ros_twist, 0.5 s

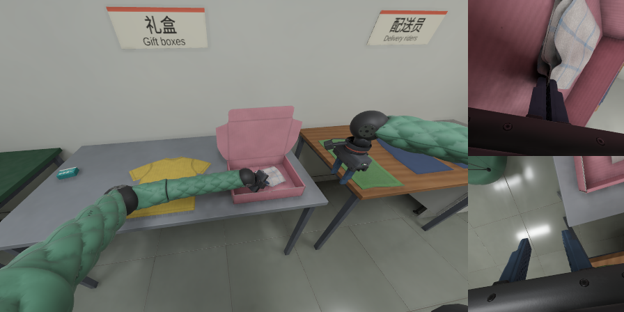R 529 -440 271, -1 0 -100, 100 0 -1, 45. L 724 -240 26, 36 -65 -67, 32 -58 75, 3. Base. Camera 148 -13 698, 78 -6 -62, -8 -100 0

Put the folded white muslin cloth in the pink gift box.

right_twist: {linear: {x: 0.000, y: -0.001, z: 0.000}, angular: {x: 0.00, y: 0.00, z: 0.00}}
right_gripper: {position: 0.045}
left_twist: {linear: {x: 0.002, y: 0.001, z: 0.010}, angular: {x: 0.00, y: 0.00, z: 0.00}}
left_gripper: {position: 0.025}
cmd_vel: {linear: {x: 0.000, y: 0.000}, angular: {z: 0.000}}
